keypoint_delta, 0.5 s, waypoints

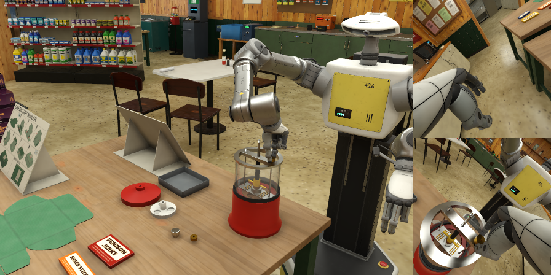R 218 502 1080, 1 100 -1, 56 0 83, 9, tips 16 33 134, 16 69 135, 7 48 68, -11 46 61. L 511 590 834, 0 100 0, 49 0 87, 56, tips 13 -15 134, 26 -87 135, 7 -87 135, -11 -43 72. Base. Camera 794, 0 37 93, 100 0 0

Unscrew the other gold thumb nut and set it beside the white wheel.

R501500499522500508471500495t501515495i502484495m500501499r500500500 L500500500502500505498500497t500500500i500500500m500500500r500499500 B500500500
